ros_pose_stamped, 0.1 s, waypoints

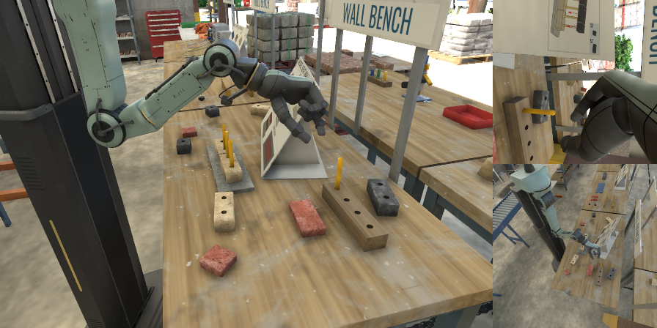R 551 -17 1060, 54 -48 -69, 71 70 7, 15, tips 19 32 149, 21 80 150, 8 52 89, -13 48 80. Base. Camera 512 -701 1359, -15 86 -49, 99 15 -4
pose: {position: {x: 0.5506, y: -0.0166, z: 1.0596}, orientation: {x: 0.367, y: 0.844, z: -0.121, w: 0.372}}
gripper: {position: 0.0148}
thumb: {thumb_x: 0.0194, thumb_y: 0.0321, thumb_z: 0.1487}
index: {index_x: 0.0206, index_y: 0.0800, index_z: 0.1504}
middle: {middle_x: 0.0077, middle_y: 0.0520, middle_z: 0.0894}
ring: {ring_x: -0.0132, ring_y: 0.0485, ring_z: 0.0797}
base: {forward: 0.0000, left: 0.0000, turn_left: 0.000}

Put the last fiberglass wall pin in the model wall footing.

pose: {position: {x: 0.6013, y: -0.0112, z: 1.0331}, orientation: {x: 0.292, y: 0.855, z: -0.096, w: 0.417}}
gripper: {position: 0.0154}
thumb: {thumb_x: 0.0193, thumb_y: 0.0322, thumb_z: 0.1487}
index: {index_x: 0.0205, index_y: 0.0792, index_z: 0.1503}
middle: {middle_x: 0.0074, middle_y: 0.0523, middle_z: 0.0891}
ring: {ring_x: -0.0132, ring_y: 0.0485, ring_z: 0.0798}
